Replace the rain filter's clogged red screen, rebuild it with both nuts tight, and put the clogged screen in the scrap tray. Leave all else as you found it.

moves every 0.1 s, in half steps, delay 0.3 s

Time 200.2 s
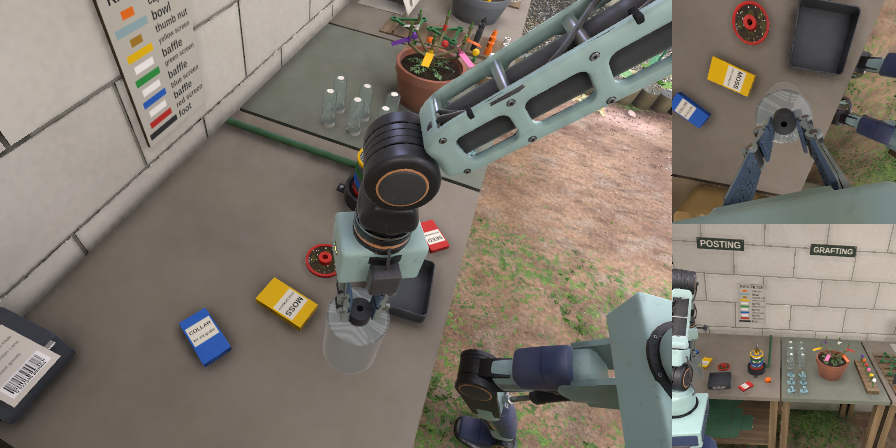C551 R518627315500600500599500514033e586501311

R500476500
R499450502
R500430515500498500500
R503424534500494500500
R508428564500488500500
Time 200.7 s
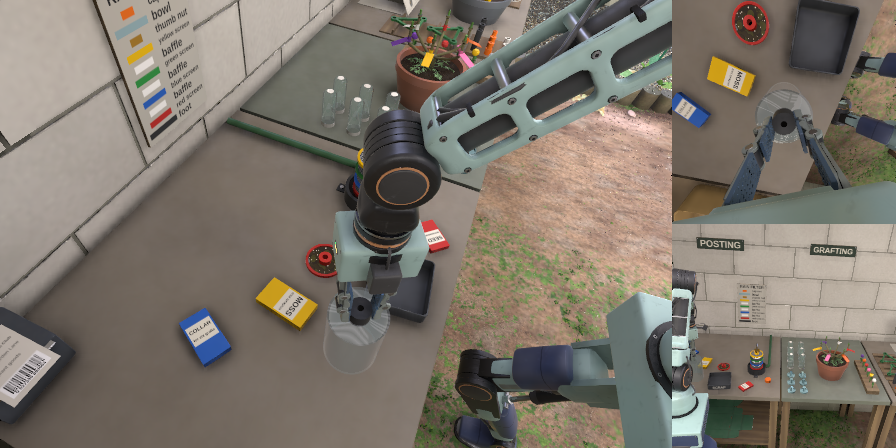C551 R518626315500600500599500514032e587501311

R513438589501484498500
R514446601501482498500
R513448605500482500500
R515446607500482500500
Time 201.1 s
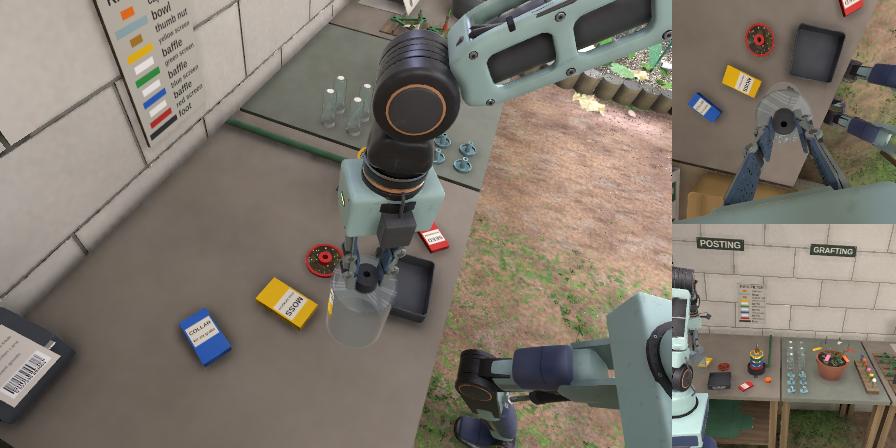C551 R519610323500600500598501519032e594497309

R515448606502482501500
R515448606502482501500
R514448603500482500500e504514540
R513446605500480500500e500518548
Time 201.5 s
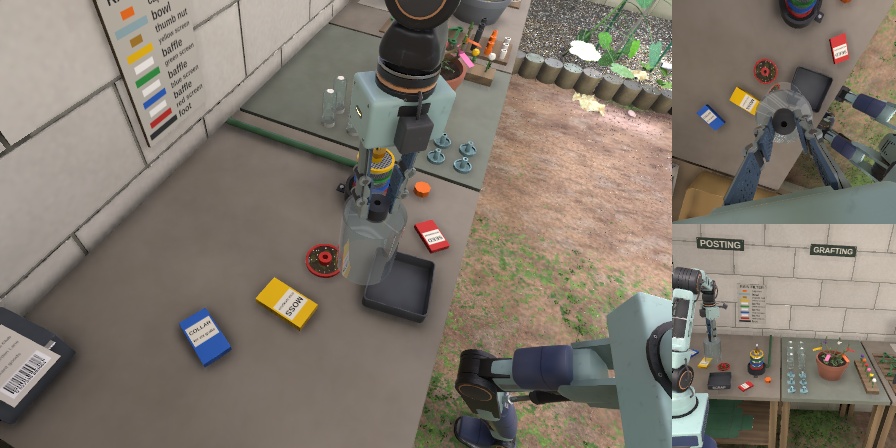C551 R522598345500600499595500532032e598497315

R513448605502480501500e496520547
R514448603502482501500
R513448605502482501500
R514452601502482501500
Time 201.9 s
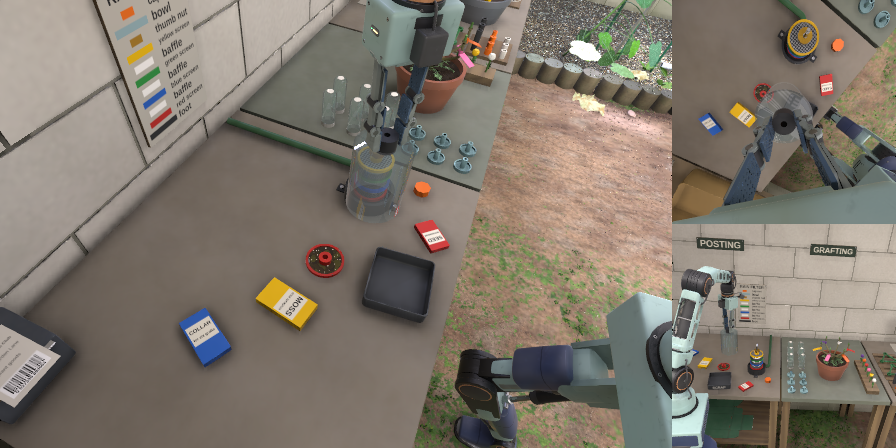C551 R525587369500600499589500545032e598500323

R513458597502484501500
R510484577502488501500
R506512553502490501500
R502532530
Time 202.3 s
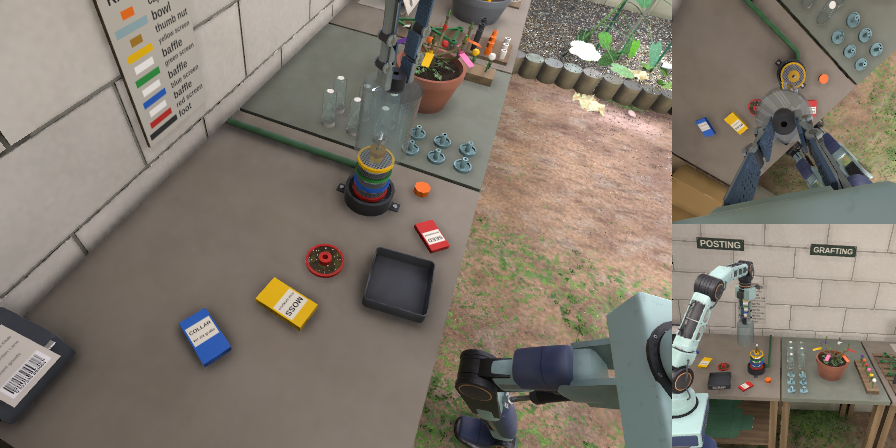C551 R528575391500600499582500557032e595507335

R502542515500498500500
R501546504
R500546500
R501546498
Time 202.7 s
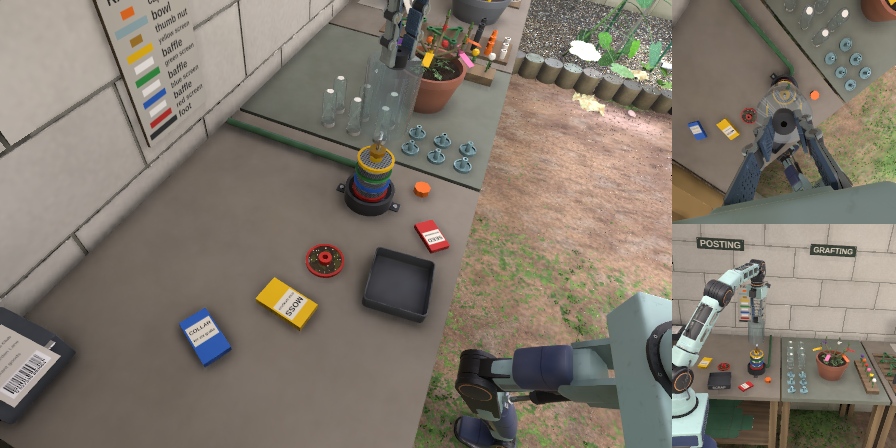C551 R530576404500600500577500563032e592514342

R501546498
R500548500
R500548500
R500546500
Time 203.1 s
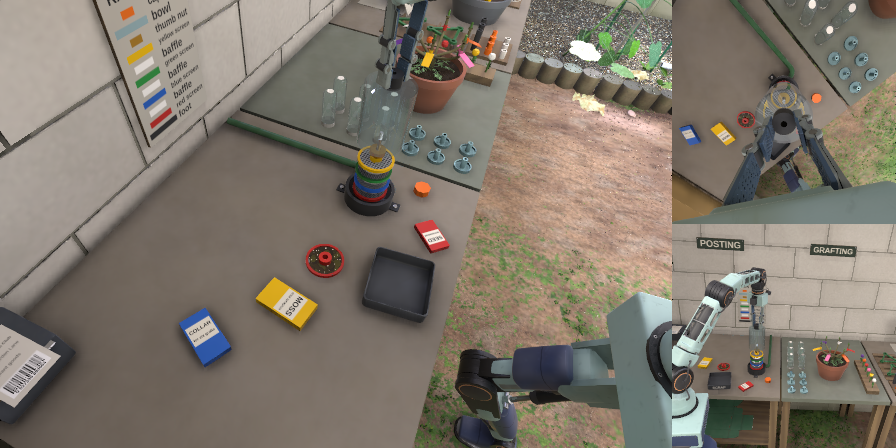C551 R530587404500600500577500564032e593514343

R500546500e504508509
R501546498e503508511
R500544500
R500534500
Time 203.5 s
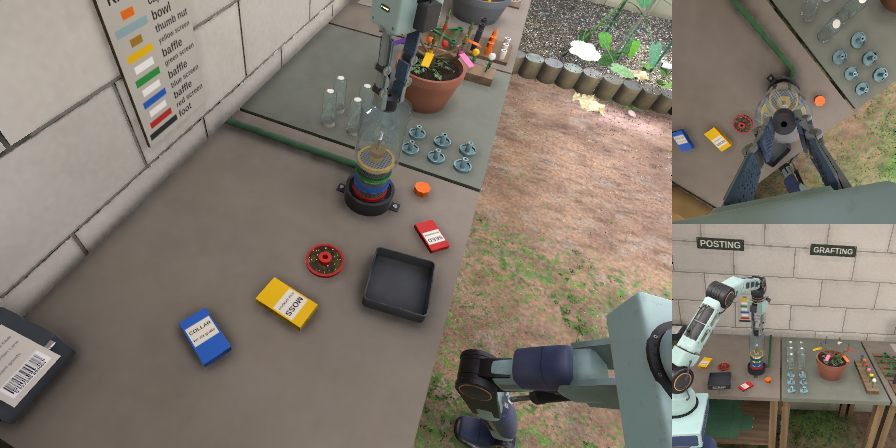C551 R530598405500600500577500563032e593515344

R500524500
R500510500
hold
hold
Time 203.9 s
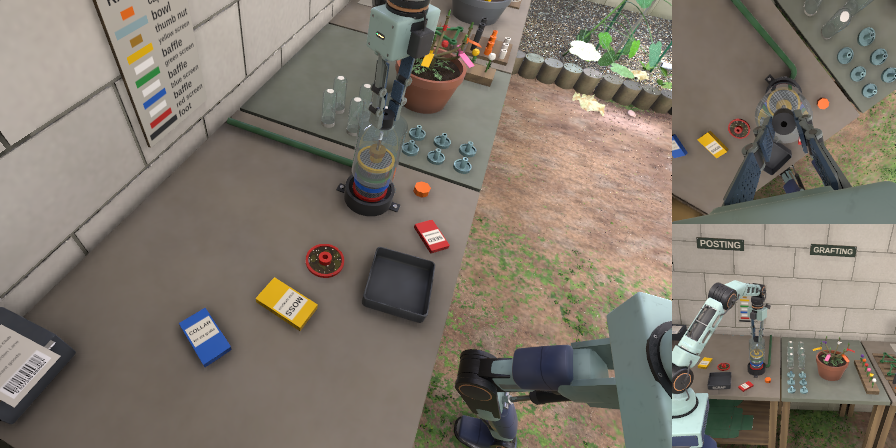C551 R530607404500600499577500563032e593517346

R501500498
R501504498
R500506500
R500508500
R500510500
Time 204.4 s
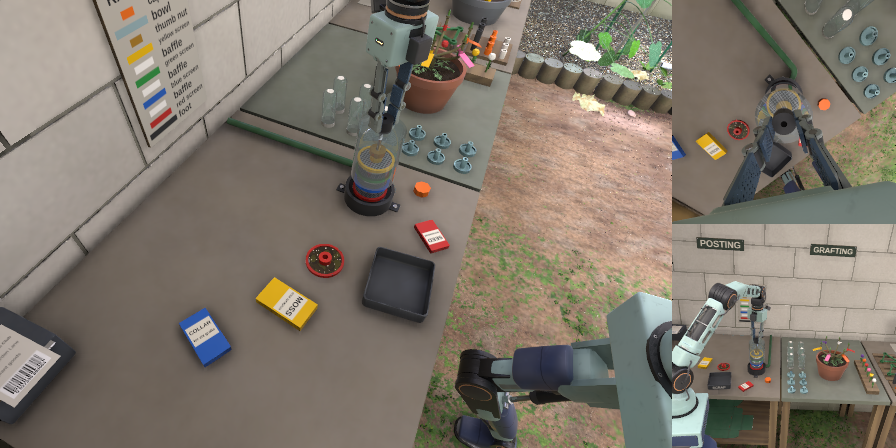C551 R530609404500600500577500563032e592517347

R500510500
R500510500
R500510500
R500510500
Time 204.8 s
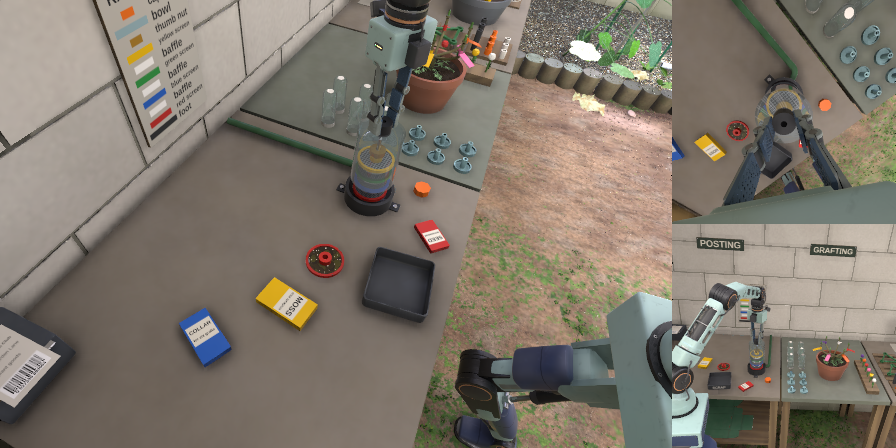C551 R530611404500600500577500563032e592518347

R502508501
R502508501
R500508500
R501510498
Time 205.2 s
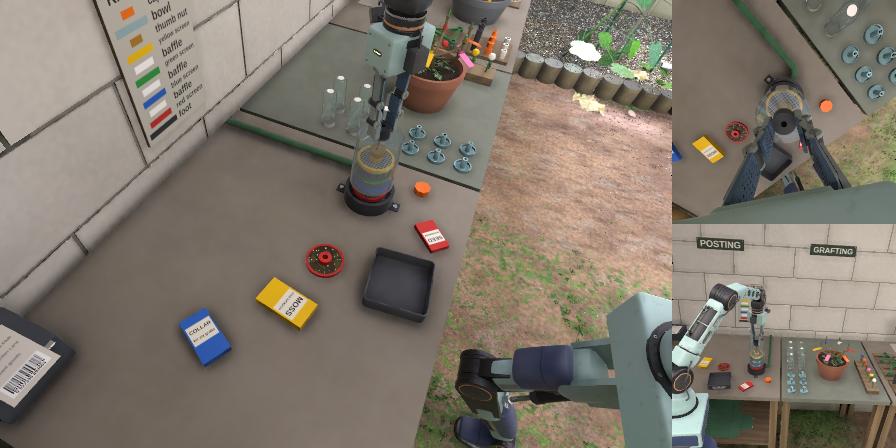C551 R530613404500600500577500563032e592518347

R501510498
R500508500
R499508502
R500510500
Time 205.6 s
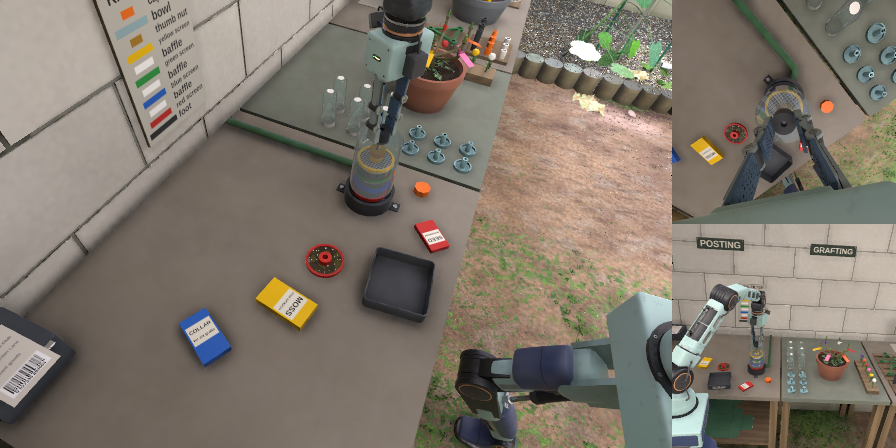C551 R530615404500600500577500563032e592519348

R500510500
R500510500
R500508500
R500510500
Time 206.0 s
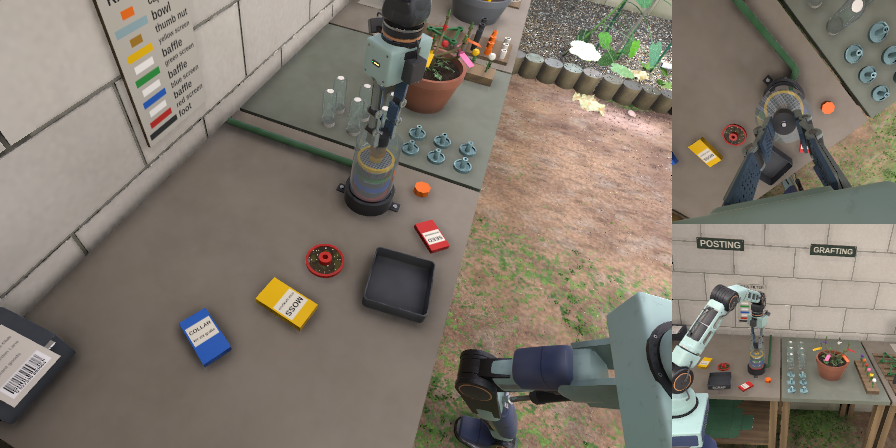C551 R530618404500600500577500563032e591520348

R500510500
R500510500
R500500500
hold
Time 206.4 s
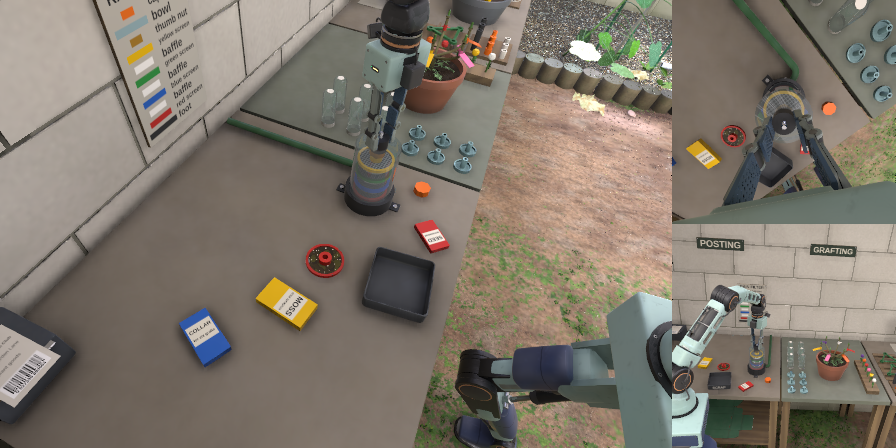C551 R530620404500600500577500563032e591520349

hold
hold
hold
hold
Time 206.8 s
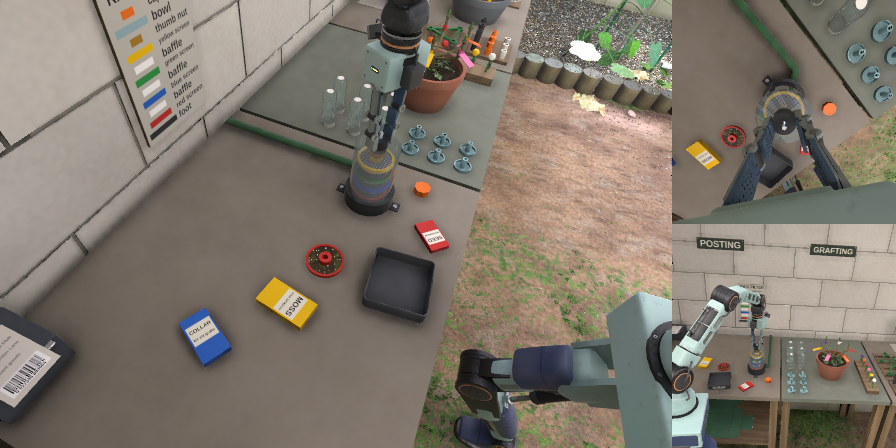C551 R530620404500600500577500563032e591520349

R500500500500500500522
hold
hold
hold
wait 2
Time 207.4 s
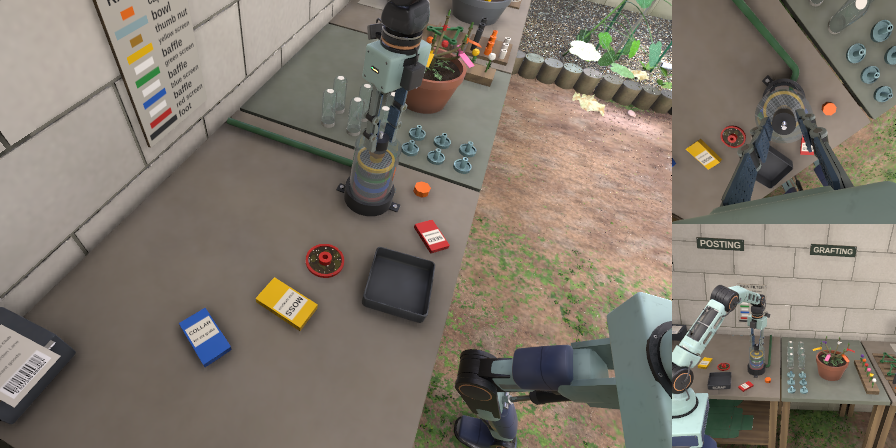C551 R530620404500600500577500563048e591520349

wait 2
R501476498
R502452499500498500500
R514438504500488500500
R531444508500474500500
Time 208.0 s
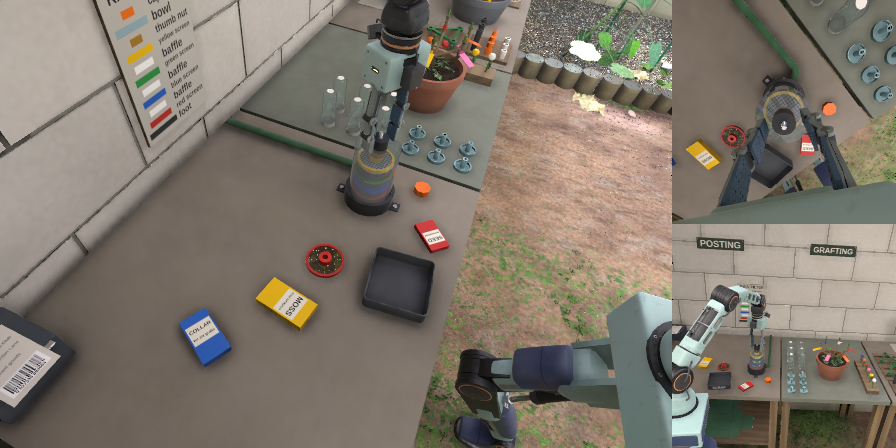C551 R530620404500600500577500563055e591520349

R557482513500450500500
R578526517500430500497
R590550520500422500500
R590554518500422500500
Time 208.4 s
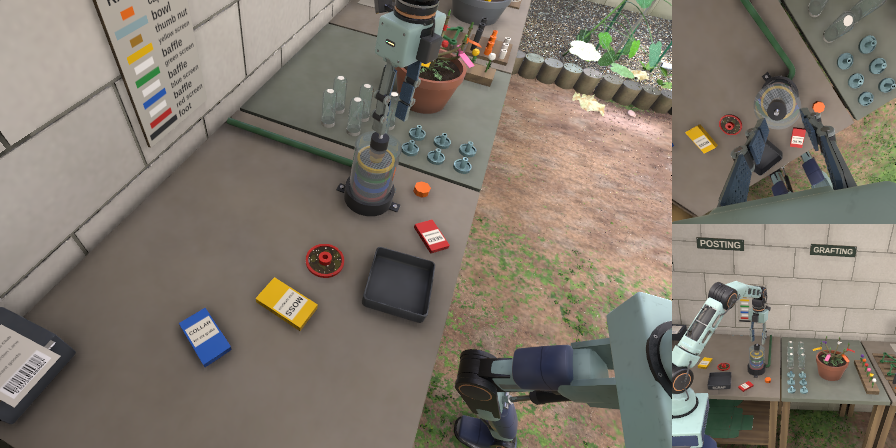C551 R535608405500600500567500574055e595516346

R577558514498430499500
R563564513498442499500e542516528
R543566509500460500500e528520528
R524562504500478500500e512520524
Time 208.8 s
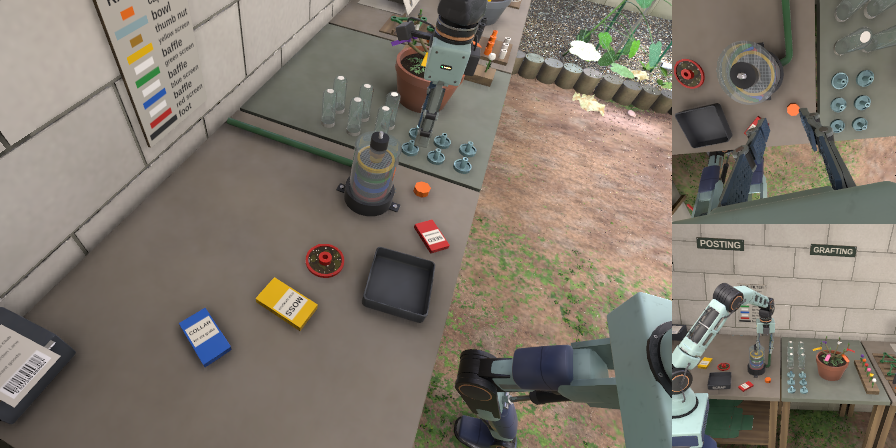C551 R554618409500600500516500599052e607513349

R510564501501490498500e498524522
R504564501
R500562500
R500558500
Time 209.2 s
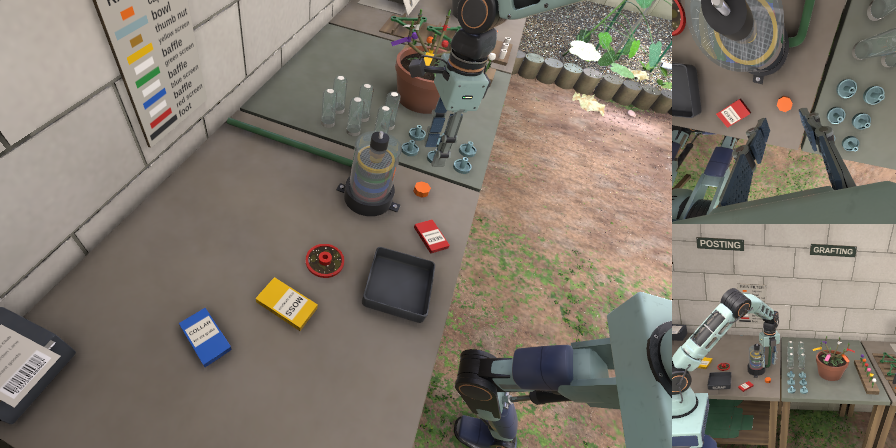C551 R562633411500600500490500599052e613517355

R500542500
R500524500
R500512500
hold
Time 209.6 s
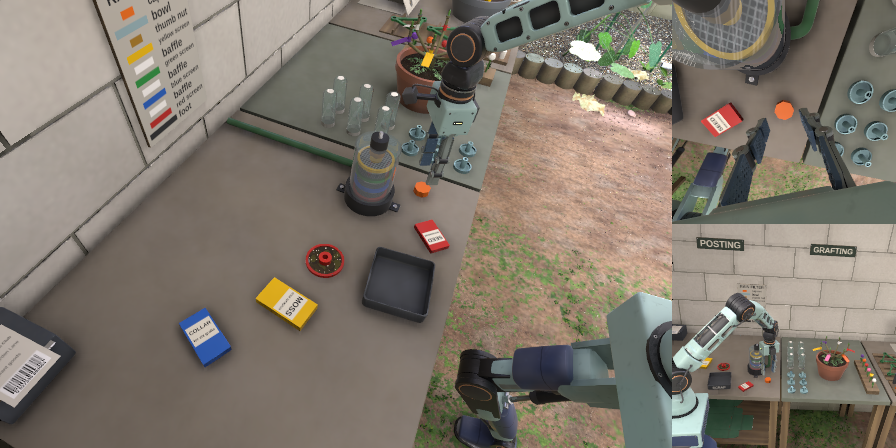C551 R562646411501600500489500599052e611523359

hold
hold
R500518500
R500536500
R500544500
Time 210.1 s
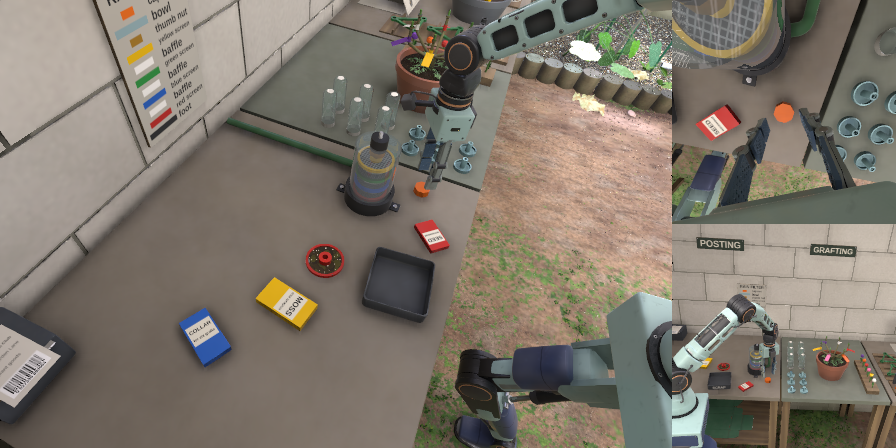C551 R562648411501600500489500599052e610525361

R500538500
R500528500
R500516500
R500506500
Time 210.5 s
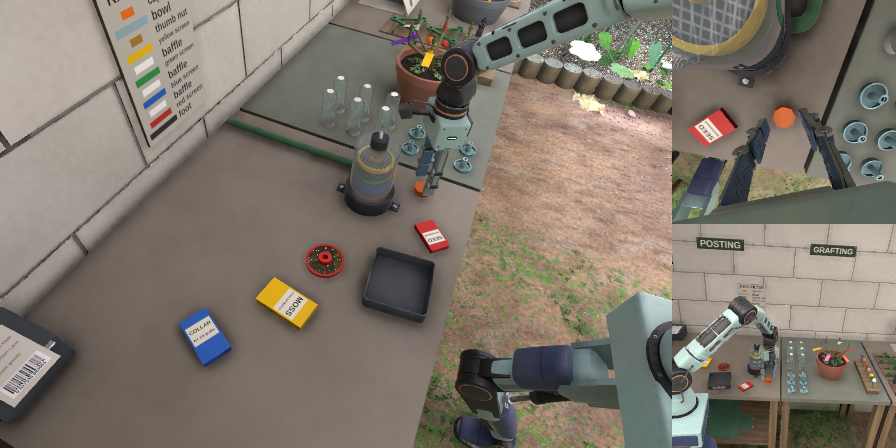C551 R562654411501600500489500599052e609528363

hold
hold
R500500500499500502477
hold
